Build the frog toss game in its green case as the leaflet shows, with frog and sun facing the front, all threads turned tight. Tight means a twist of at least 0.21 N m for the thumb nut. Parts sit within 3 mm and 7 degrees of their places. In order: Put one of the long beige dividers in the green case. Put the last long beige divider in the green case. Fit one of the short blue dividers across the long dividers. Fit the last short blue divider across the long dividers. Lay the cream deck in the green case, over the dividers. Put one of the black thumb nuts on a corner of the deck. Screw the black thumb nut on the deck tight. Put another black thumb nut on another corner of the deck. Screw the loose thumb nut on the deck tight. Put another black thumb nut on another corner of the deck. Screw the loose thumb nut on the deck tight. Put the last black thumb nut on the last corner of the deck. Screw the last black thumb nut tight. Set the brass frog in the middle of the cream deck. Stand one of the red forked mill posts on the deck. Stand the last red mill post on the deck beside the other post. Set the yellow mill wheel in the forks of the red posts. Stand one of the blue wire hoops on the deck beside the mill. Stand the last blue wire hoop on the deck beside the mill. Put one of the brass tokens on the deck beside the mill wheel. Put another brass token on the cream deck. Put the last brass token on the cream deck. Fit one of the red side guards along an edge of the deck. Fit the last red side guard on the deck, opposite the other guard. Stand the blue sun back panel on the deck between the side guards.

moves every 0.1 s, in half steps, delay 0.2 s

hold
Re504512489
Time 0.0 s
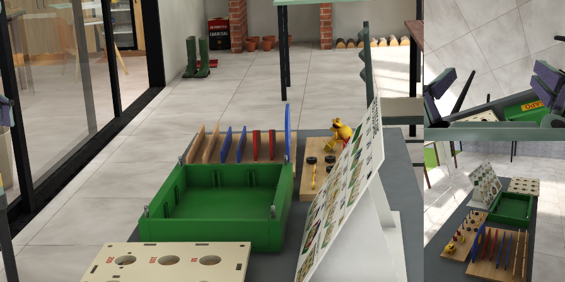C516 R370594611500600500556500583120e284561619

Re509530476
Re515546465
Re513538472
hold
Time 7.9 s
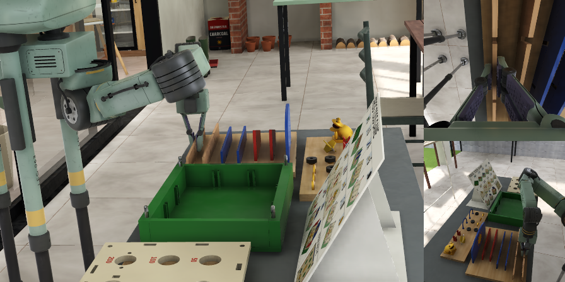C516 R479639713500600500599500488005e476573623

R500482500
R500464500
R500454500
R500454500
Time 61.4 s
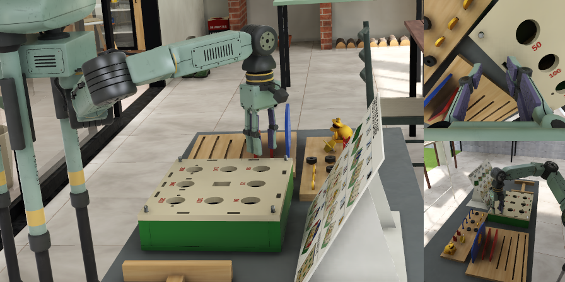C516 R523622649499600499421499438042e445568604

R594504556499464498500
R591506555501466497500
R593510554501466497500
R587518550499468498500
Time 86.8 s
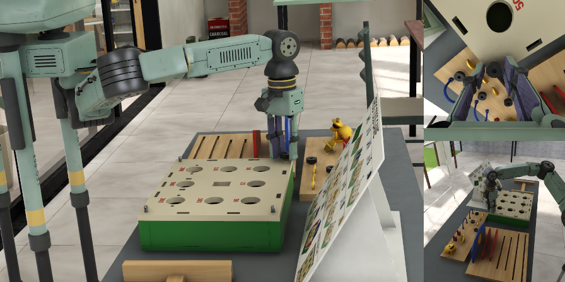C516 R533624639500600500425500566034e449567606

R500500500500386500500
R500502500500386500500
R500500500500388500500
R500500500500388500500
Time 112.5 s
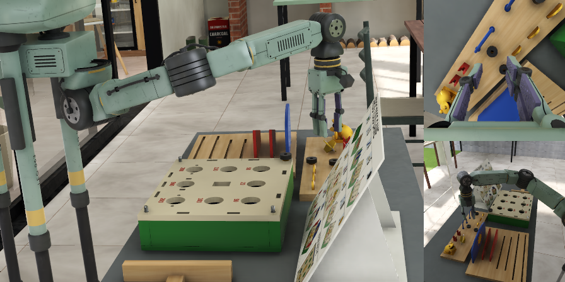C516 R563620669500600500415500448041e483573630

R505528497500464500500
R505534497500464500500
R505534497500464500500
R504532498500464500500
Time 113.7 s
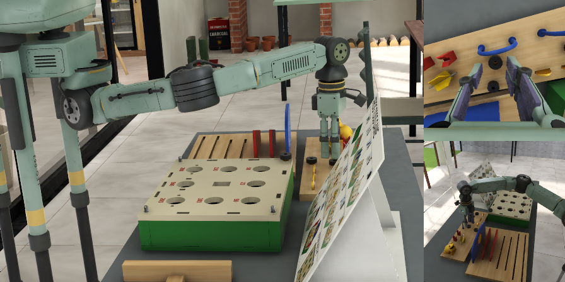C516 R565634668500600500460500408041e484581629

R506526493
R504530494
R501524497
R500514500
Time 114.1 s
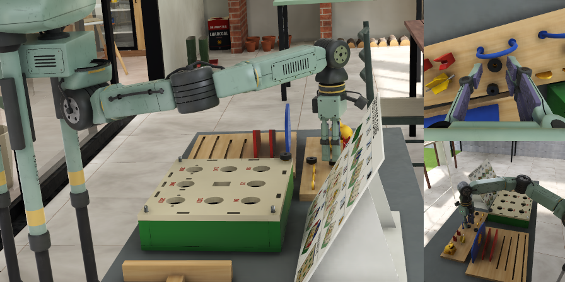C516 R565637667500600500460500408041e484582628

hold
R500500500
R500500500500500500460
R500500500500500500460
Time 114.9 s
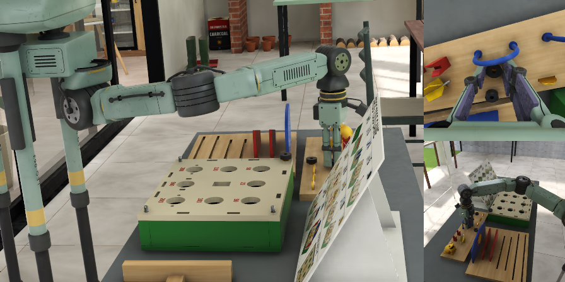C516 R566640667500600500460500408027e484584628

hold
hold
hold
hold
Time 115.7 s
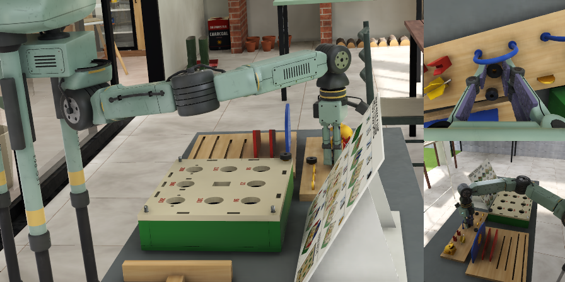C516 R566638667500600500460500408026e484583628

R500472500
R500490500501500502500
hold
hold
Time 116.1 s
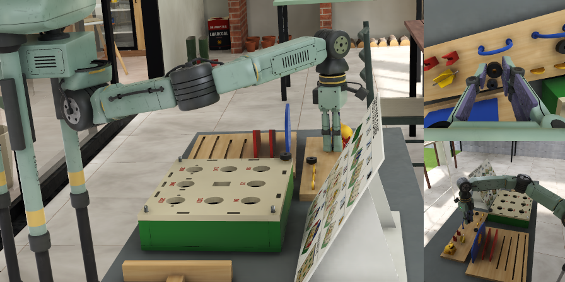C516 R566630667500600500460500408026e484580629

hold
hold
R497486495500494500500
R492472484500484500500
R479464455500476500500
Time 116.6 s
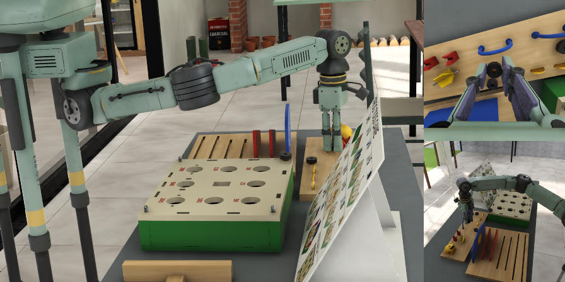C516 R566630667500600500460500408026e485580629

R466466425500470500500
R457476407500468500500
R452484401500468500500
R451488399500466500500
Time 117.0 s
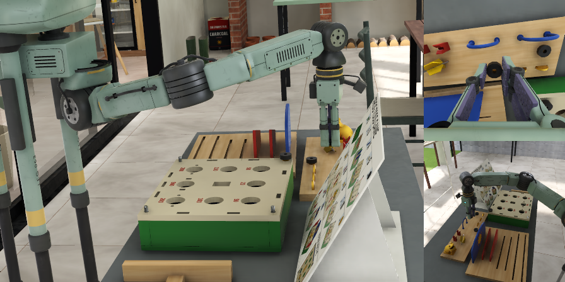C516 R562624658500600500475500403026e479578624

R454490400501466502500
R456490399499466503500
R452490396498466501500
R451488399500466500500
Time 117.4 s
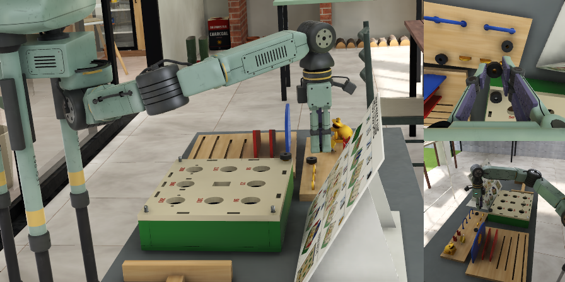C516 R552621637500600500499500400026e466577613

R452488396500466500500
R454490400500466500500e447492476
R454490400498466501500e448480482
R453488398498466501500
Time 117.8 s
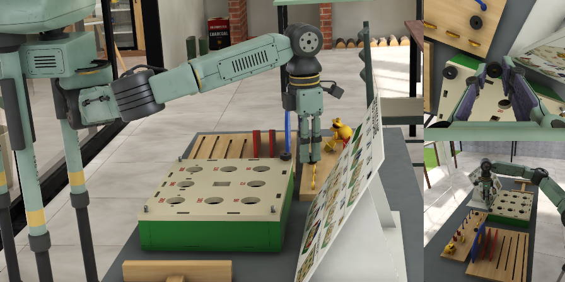C516 R542618615500600501524501403026e454578605

R454488400498466501500
R453492398500466500500
R452490396500466500500
R453490398498468501500
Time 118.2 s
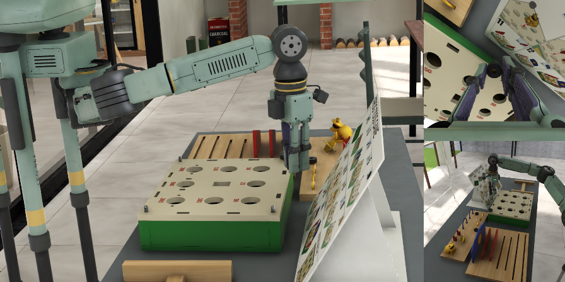C516 R533616597500600500544500410026e444576602

R455492402498468501500
R457502405498466501500
R462514416498466501500
R476526447498474501500
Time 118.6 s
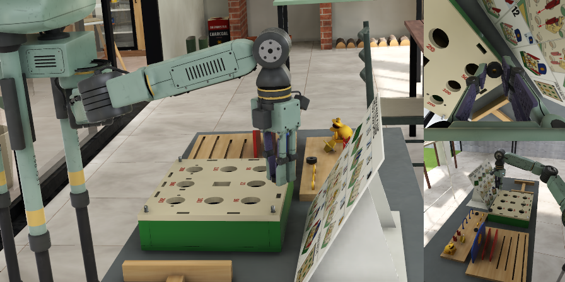C516 R522614573500600500566500425026e439576600

R490528478500482500500
R498520496
hold
hold
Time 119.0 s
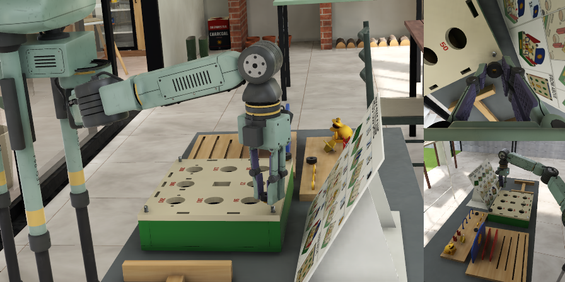C516 R517619561499600500580501439026e438579599

hold
hold
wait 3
R505500506499492498500
R508502512499482498500
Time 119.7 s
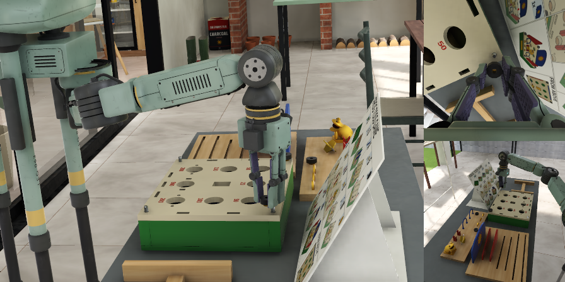C516 R517620561500600500580501440026e437579598

R510502517500476500500
R512504517501474502500
R510504513500480500500
R505506506500490500500
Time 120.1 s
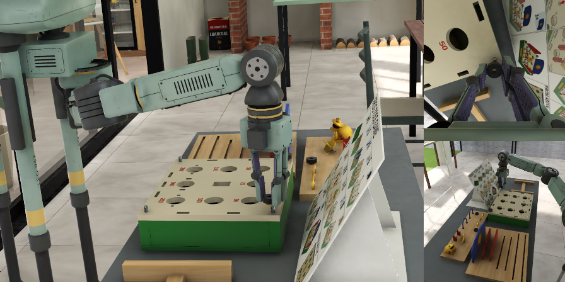C516 R518620564500600500587500451026e437579598

R501510502
R500514500
R500516500
R500514500
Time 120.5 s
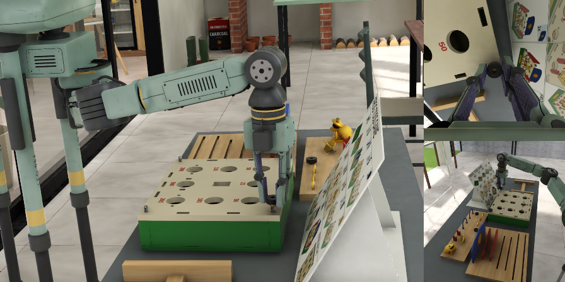C516 R519622565500600500591500458026e438580598

R500510500
hold
R500502500
hold
R500502500500506500500
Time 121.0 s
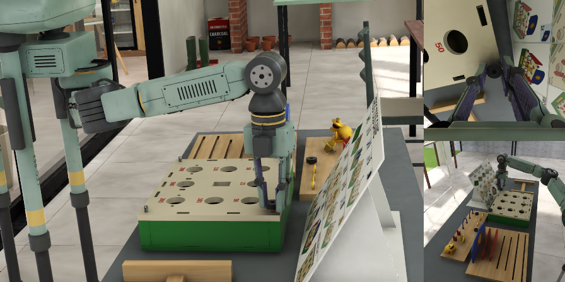C516 R519624565500600500590500457025e437581598

R500502500500542500500
R502502499500582500500
R502502499500604500500
R502502499500608500500
R500502500500610500500
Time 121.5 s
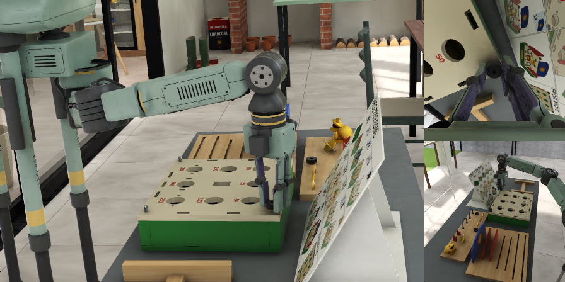C516 R519624565500600500574500433025e438581598

R500502500500610500500
R500502500500608500500
R500502500500608500500
R500502500500606500500
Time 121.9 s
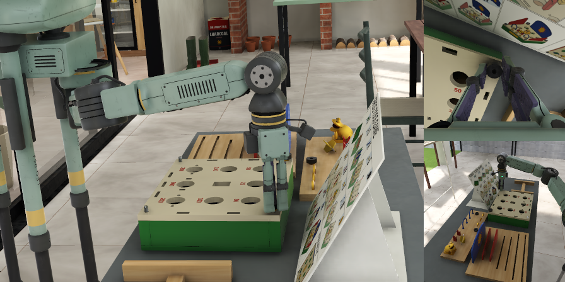C516 R519624564500600500505500400025e437580598

R500502500500606500500
R501502502502608499500
R501502502502608499500
R501502502502610499500
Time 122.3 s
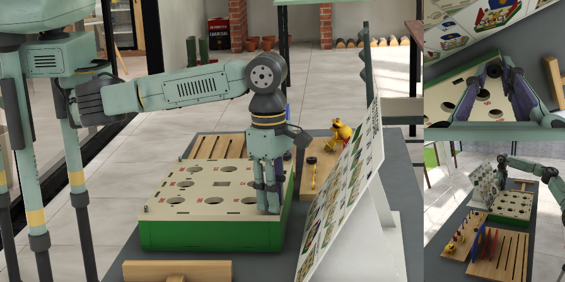C516 R519624564500600499433500426025e437578599

R501502502502608499500
R501502502500606500500
R501502502500608500500
R501502502502610499500e498498501
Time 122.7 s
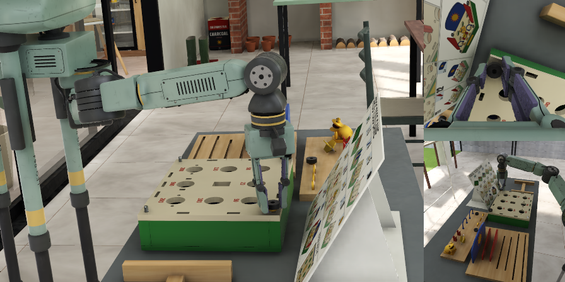C516 R519624564500600500400500495025e437576599

R502502504502610499500
R502502504500606500500
R502502504500606500500
R503502503500606500500
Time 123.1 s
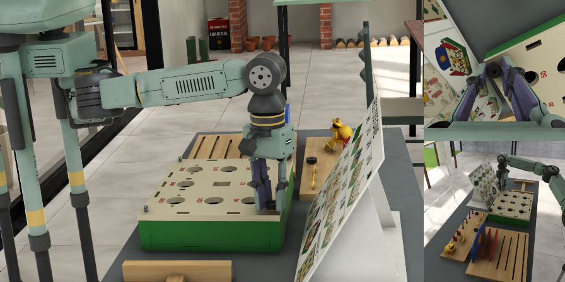C516 R519624564500600500426500568025e437575599

R503502503500600500500
R503502501499566498500
hold
hold
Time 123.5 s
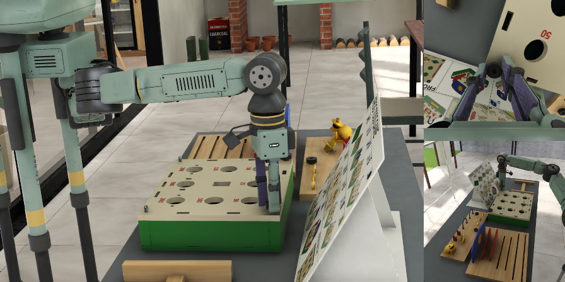C516 R519624564499600500493500600025e437573600

hold
R503502501500500500510
R503502501500500500509
hold
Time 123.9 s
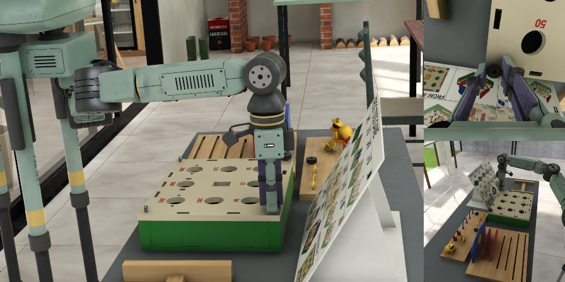C516 R519624564500600500504500600025e436573600

hold
R500498500
hold
R500500500500492500500
R500504500500482500500
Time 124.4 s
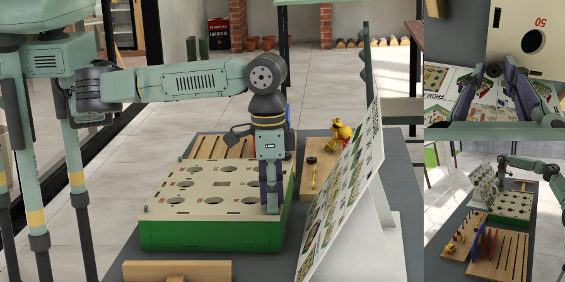C516 R519624565500600500504500600034e437573600

R499504498500456500500
R499502498500422500500
R500500500500398500500
R500500500500392500500
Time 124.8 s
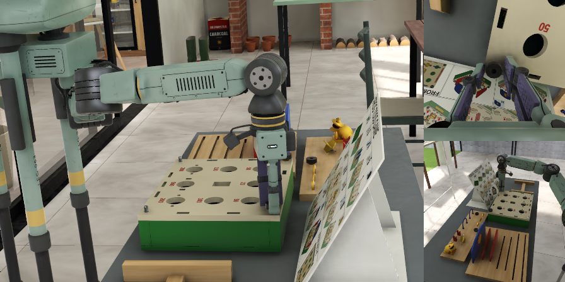C516 R519624565500600500489500599034e437573600

R500500500500388500500
R500500500500390500500
R500500500500390500500
R500500500500390500500
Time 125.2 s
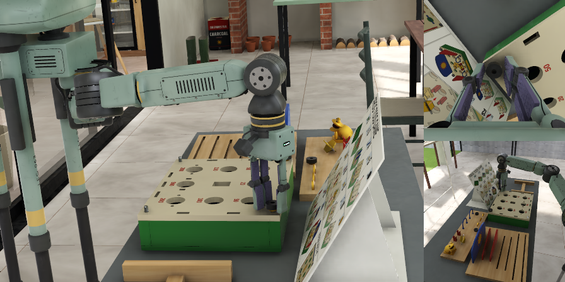C516 R519624564500600500423500564034e436575599

R500500500500390500500
R500500500500386500500
R500502500500388500500
R500500500500388500500
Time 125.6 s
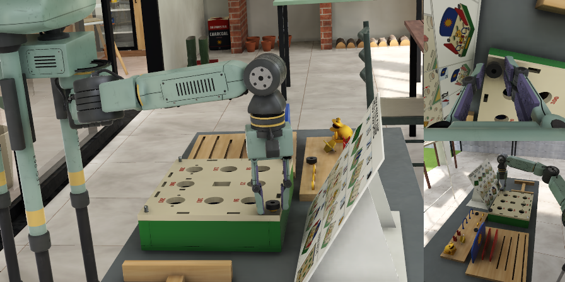C516 R519624564500600500401500489034e436577599

R500500500500388500500
R500500500500390500500
R500500500500388500500
R500500500500388500500
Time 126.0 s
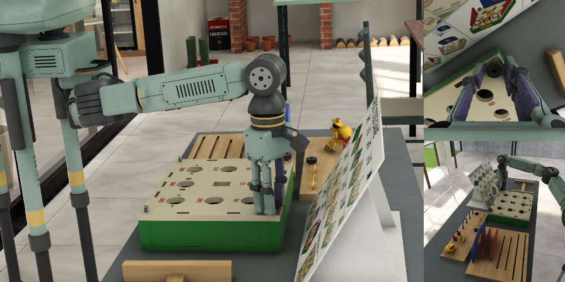C516 R519624564500600500439500420034e437579598

R500500500500388500500
R500500500500388500500
R500500500500390500500
R500500500500390500500
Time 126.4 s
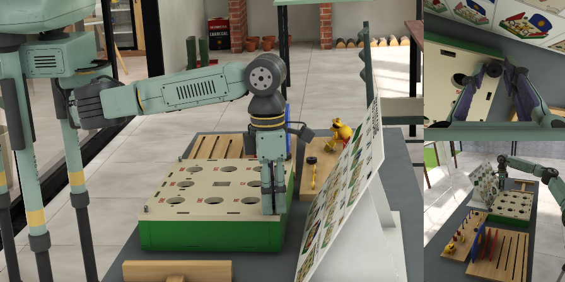C516 R519624564500600500516500401034e437580598

R500500500500390500500
R500500500500388500500
R500500500500390500500
R501500502500388500500
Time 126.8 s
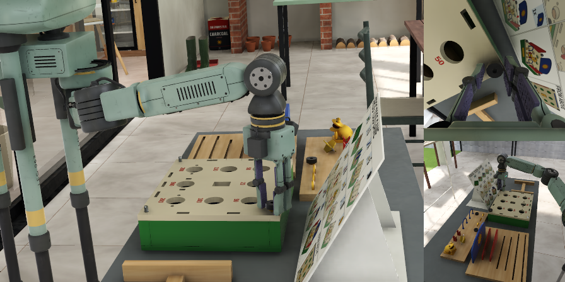C516 R519624564500600500576500435034e437581598

R501500502500388500500
R500500500500388500500
R500500500500390500500
R500500500500390500500
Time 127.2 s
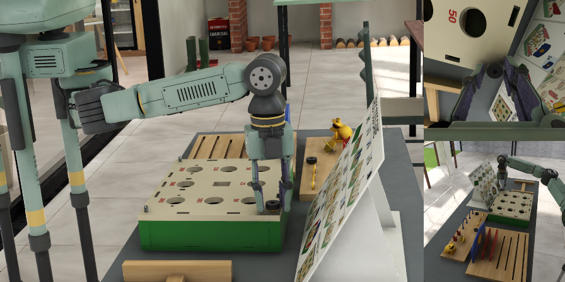C516 R519624565500600500599500511034e437582598

R500500500500412500500
R500500500500456500500
hold
hold
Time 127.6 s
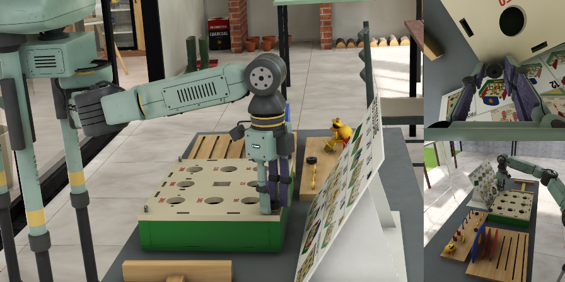C516 R519624565500600500558500582034e437583598

R500500500500500500466
hold
hold
hold
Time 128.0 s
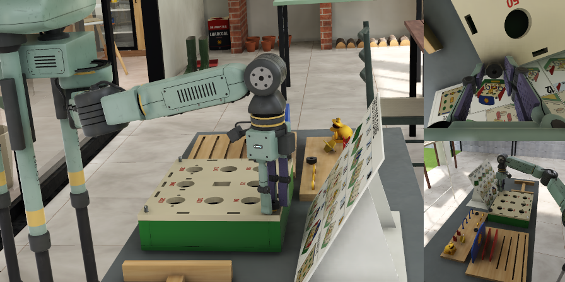C516 R519624565500600500553500585034e437583598

hold
hold
hold
hold
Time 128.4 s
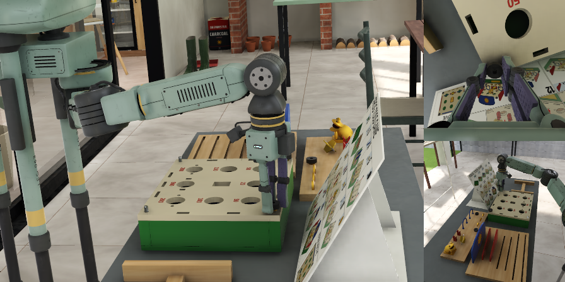C516 R519624564500600500553500585025e437583598

R500500500500526500500
R500500500500570500500
R500500500500600500500
R500500500500610500500e502504499
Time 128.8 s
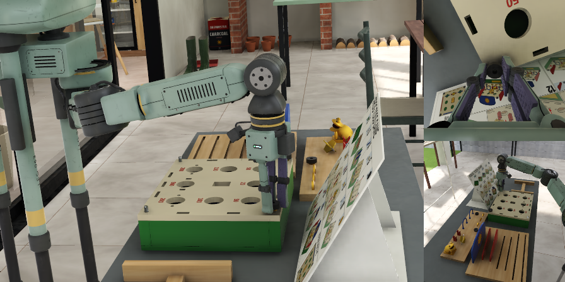C516 R519624564500600500559500581025e437582598

R500500500500614500500
R500500500500614500500
R500500500500614500500
R499500498500614500500
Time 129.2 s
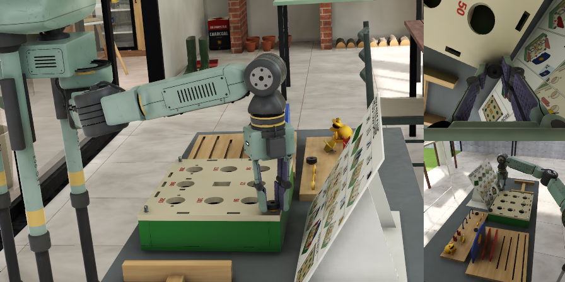C516 R519624565500600500598500518025e437583598

R499500498500614500500
R499500498500616500500
R499500498500616500500
R499500498500614500500
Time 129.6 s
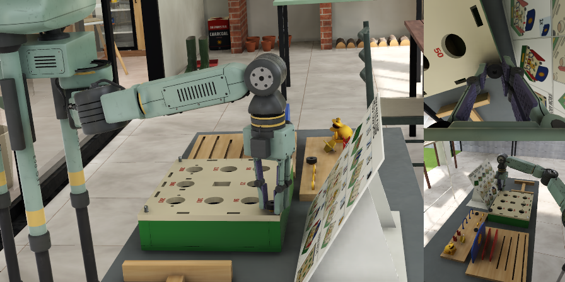C516 R519625565500600500580500440025e437582598

R497500499500614500500
R497500499500614500500
R497500499500614500500
R497500499500614500500
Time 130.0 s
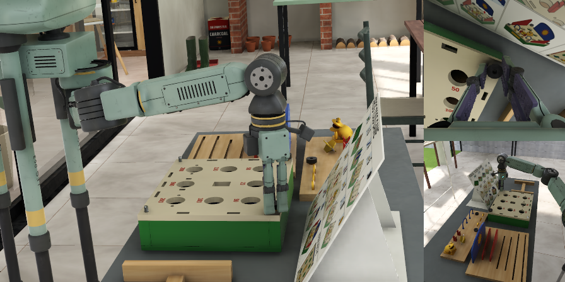C516 R519625565500600500510500400025e437580598

R497500499500614500500
R497500499500616500500
R496500500500616500500
R496500502500612500500
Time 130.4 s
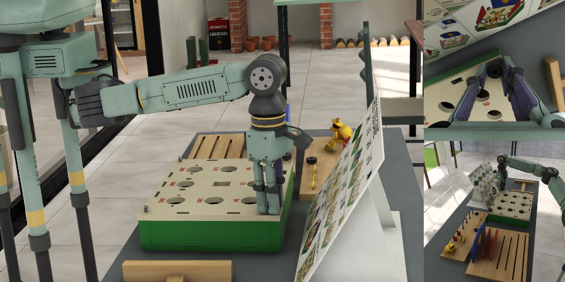C516 R519625564500600500434500425025e437579598

R496500502502612499500
R496500502502614499500
R496500502502616499500
R498498501502612499500e500496500
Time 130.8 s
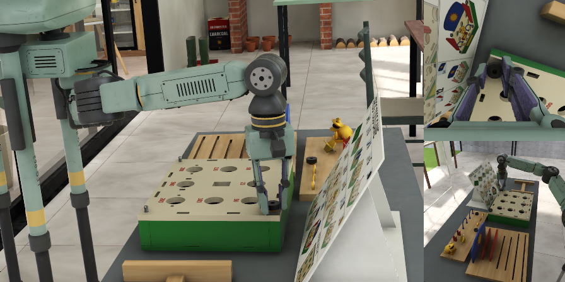C516 R519625564500600499400500497025e437577599

R499498503502614499500
R499498503500612500500
R499498503500612500500
R499498503502616499500
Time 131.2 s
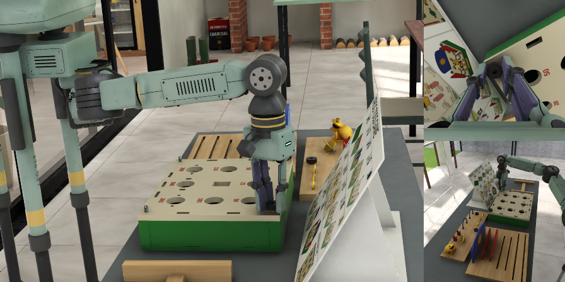C516 R519625564500600500431500572025e436576599

R499498503502588499500
R501498502500546500500
hold
hold
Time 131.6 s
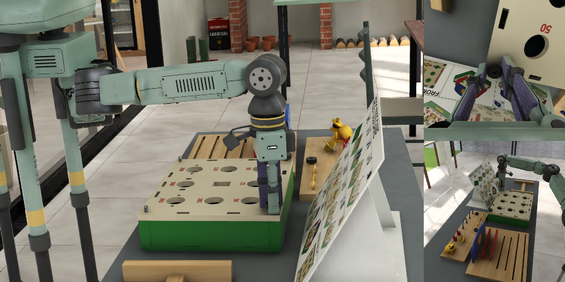C516 R519625564500600500499500600025e436573600

hold
R501498502500498500510
R501498502500498500509
hold
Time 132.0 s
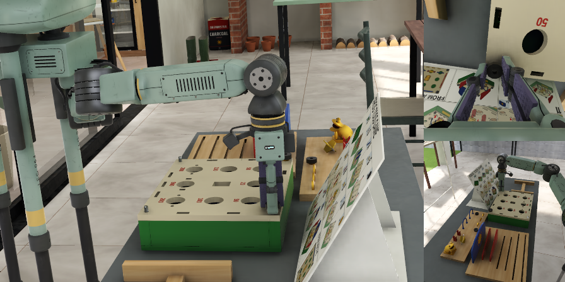C516 R519625564500600500505500600025e436573600

hold
hold
hold
R500500500500476500500
R500500500500432500500
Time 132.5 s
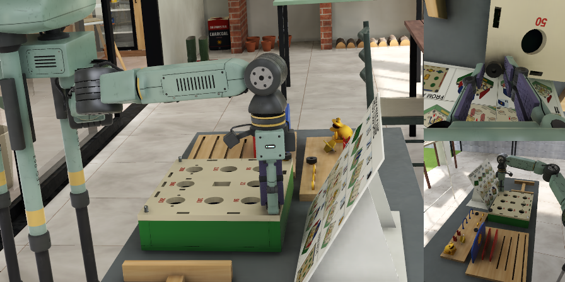C516 R519624565500600500505500600034e437573600

R500500500500400500500
R500500500500388500500
R499502498500388500500
R500502500500386500500
